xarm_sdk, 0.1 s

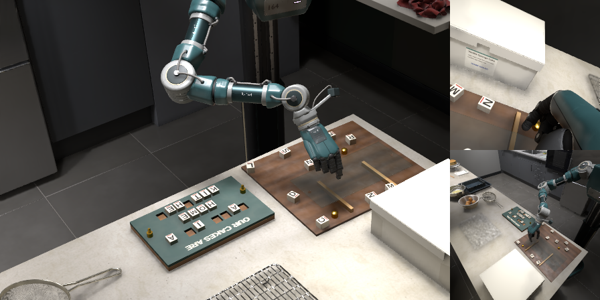R 552 -26 96, -1 22 -98, 100 8 0, 25, tips 15 19 124, 15 75 126, 6 43 74, -10 40 66, -21 39 59. Base. Camera 1990 -693 1268, -80 21 -57, 30 95 -7
arm.set_servo_cartesian([551.7, -25.6, 96.0, 179.8, -12.5, 94.5])
arm.set_gripper_position(223)
arm.move_thumb(14.8, 18.9, 124.4)
arm.move_index(15.1, 74.6, 125.5)
arm.move_middle(6.4, 43.5, 74.5)
arm.move_ring(-10.0, 40.1, 65.6)
arm.move_little(-21.4, 39.1, 59.2)
base.move(0.0, 0.0, 0.0)

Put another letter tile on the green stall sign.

arm.set_servo_cartesian([570.3, 30.3, 95.8, 179.7, -14.6, 92.6])
arm.set_gripper_position(221)
arm.move_thumb(15.0, 18.2, 124.5)
arm.move_index(15.0, 74.5, 125.5)
arm.move_middle(6.4, 43.6, 73.8)
arm.move_ring(-10.1, 40.1, 65.8)
arm.move_little(-20.7, 39.4, 59.0)
base.move(-0.2, -0.1, 0.0)
